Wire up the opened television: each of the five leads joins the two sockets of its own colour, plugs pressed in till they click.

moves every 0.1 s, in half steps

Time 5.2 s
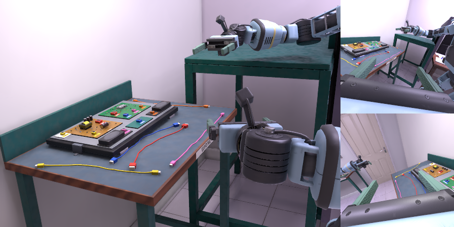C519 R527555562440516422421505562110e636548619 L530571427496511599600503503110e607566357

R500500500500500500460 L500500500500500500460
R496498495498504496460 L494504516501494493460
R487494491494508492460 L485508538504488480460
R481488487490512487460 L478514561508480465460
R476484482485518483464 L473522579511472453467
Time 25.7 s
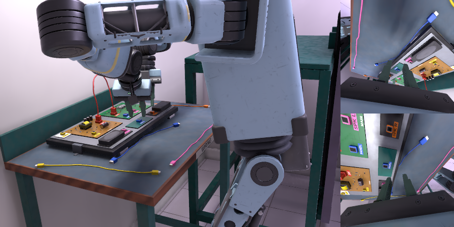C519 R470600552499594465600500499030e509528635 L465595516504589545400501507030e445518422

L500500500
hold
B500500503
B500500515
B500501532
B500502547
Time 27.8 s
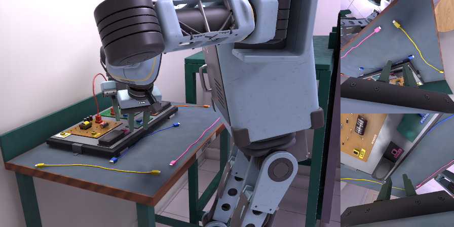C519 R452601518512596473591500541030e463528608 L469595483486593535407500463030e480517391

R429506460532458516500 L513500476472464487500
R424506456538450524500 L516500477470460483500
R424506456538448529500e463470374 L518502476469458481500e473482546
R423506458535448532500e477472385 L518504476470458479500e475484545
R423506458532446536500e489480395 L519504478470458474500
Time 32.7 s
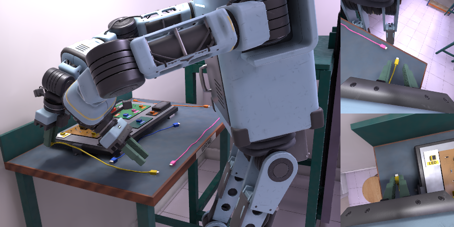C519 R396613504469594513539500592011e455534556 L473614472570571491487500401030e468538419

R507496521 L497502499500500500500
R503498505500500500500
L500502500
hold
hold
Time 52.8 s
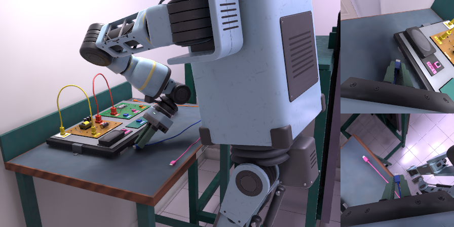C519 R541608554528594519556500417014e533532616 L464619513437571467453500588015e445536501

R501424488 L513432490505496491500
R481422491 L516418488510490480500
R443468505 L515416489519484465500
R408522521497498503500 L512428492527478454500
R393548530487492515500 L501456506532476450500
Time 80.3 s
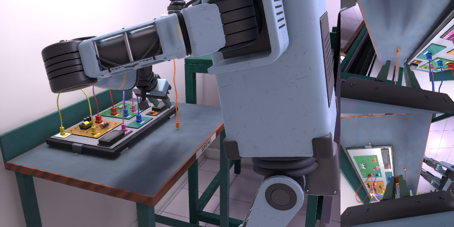C519 R499555589492597478595501470011e579505620 L487593532530573562410500544037e444538428

R555448433478528506500 L528504542505500497500
R542460448486514504500 L521502532
R529470462492506502500 L515502522
R515484480 L508502512
hold
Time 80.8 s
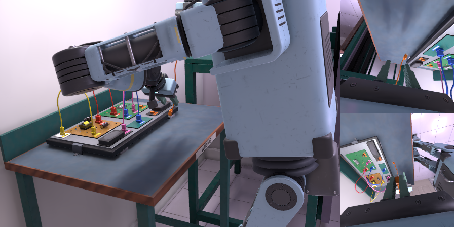C519 R510545577485594470590501456011e590507620 L492594540531571563410500544037e445541436

R499500498 L500500500
hold
hold
hold
hold
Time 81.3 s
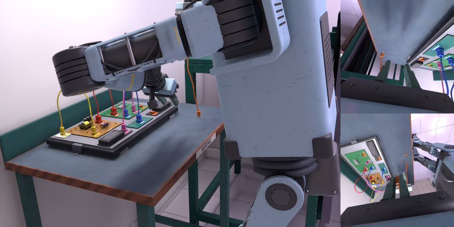C519 R510545577485594469590500456011e590507620 L492594540531571563410500544037e445541436

hold
hold
hold
hold
hold
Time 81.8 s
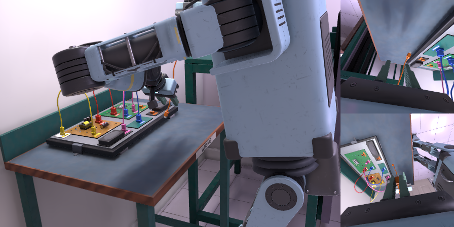C519 R510545577485594469590500457011e590507620 L492594540531571563410500544037e445541436

hold
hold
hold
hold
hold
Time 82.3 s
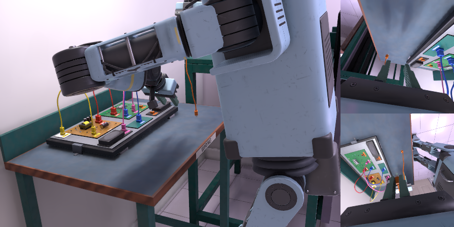C519 R510545577485594469590500457011e590507620 L492594540531571563410500544037e445541436

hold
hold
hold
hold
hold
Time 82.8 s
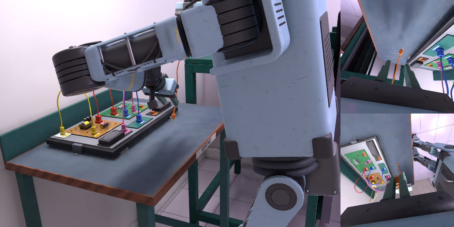C519 R510545577485594469590500457011e590507620 L492594540531571563410500544037e445541436

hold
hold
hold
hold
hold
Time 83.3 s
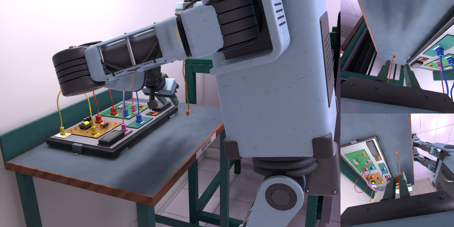C519 R510545577485594469590500457011e590507620 L492594540531571563410500544037e445541436

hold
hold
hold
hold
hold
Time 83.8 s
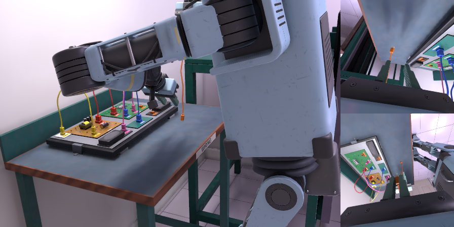C519 R510545577485594469590500457011e590507620 L492594540531571563410500544037e445541436

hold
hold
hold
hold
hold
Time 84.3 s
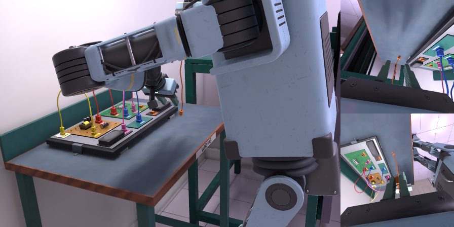C519 R510545577485594469590500457011e590507620 L492594540531571563410500544037e445541436

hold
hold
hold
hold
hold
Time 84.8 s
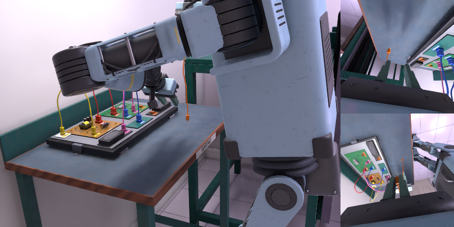C519 R510545577485594469590500457011e590507620 L492594540531571563410500544037e445541436

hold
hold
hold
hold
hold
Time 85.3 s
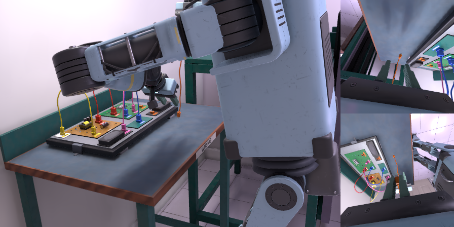C519 R510545577485594469590500457011e590507620 L492594540531571563410500544037e445541436

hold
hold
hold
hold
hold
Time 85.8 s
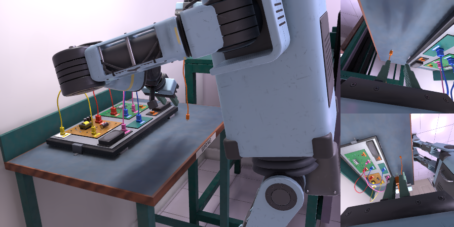C519 R510545577485594469590500457011e590507620 L492594540531571563410500544037e445541436

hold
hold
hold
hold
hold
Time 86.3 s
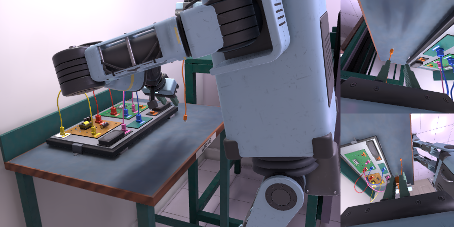C519 R510545577485594469590500457011e590507620 L492594540531571563410500544037e445541436

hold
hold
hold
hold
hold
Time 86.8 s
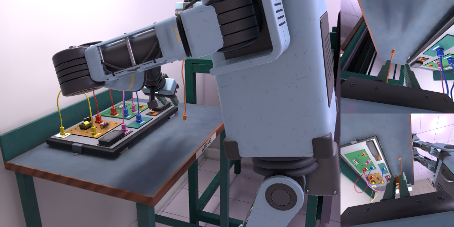C519 R510545577485594469590500457011e590507620 L492594540531571563410500544037e445541436

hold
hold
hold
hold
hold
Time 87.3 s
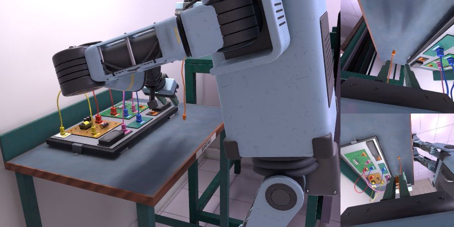C519 R510545577485594469590500457011e590507620 L492594540531571563410500544037e445541436

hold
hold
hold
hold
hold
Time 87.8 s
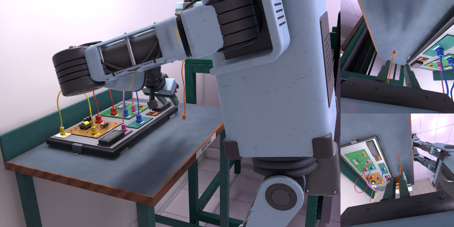C519 R510545577485594469590500457011e590507620 L492594540531571563410500544037e445541436

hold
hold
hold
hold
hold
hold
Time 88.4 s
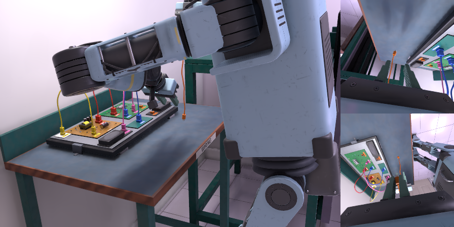C519 R510545577485594469590500457011e590507620 L492594540531571563410500544037e445541436

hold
L514506496497492503500
L525514493495484509500
L535522495492474512500
L537526498492466515500
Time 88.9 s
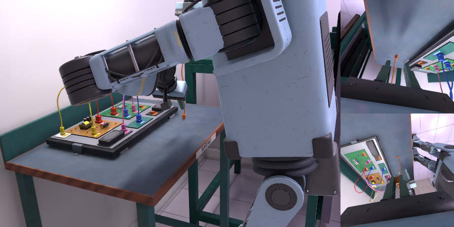C519 R510545577485594469590500457011e590507620 L498598539516576563405495530037e448547438

L532524503493466514500
L525520506493472510500
L517516503496484506500
L510512502499494503500
hold
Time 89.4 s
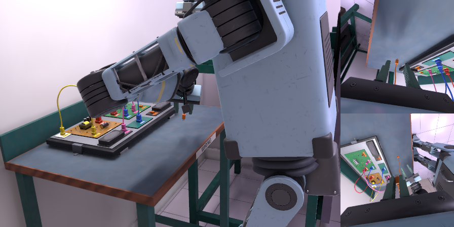C519 R510545577485594469590500457011e590507620 L503602540500579562401490513037e454557447

hold
hold
hold
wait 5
L498504514504504500500e499496503
L496510530511508499500e502500504
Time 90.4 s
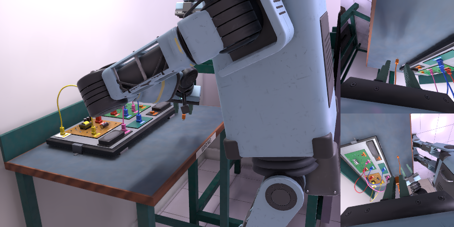C519 R510545577485594469590500456011e590507620 L503603542501577564402489515037e454557447

L494514536514510498500
L497518532514510498500
L498514523511506499500
L500508513506504499500
L501502506
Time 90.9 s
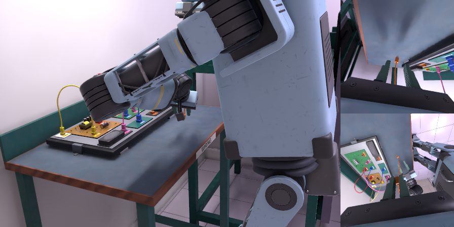C519 R510545577485594469590500457011e590507620 L502606549507571571403488521037e456559447

hold
hold
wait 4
L500504504503500501500
L500508509504500500500
L501512513
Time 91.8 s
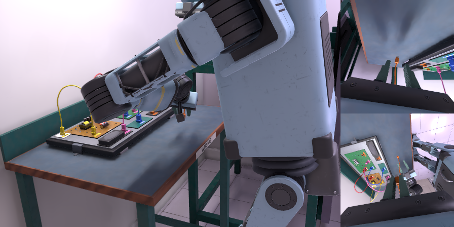C519 R510545577485594469590500457011e590507620 L502607550506569572403488520037e456561447

L501514517503500501500
L503518521
L504522522
L501520522
L502518519
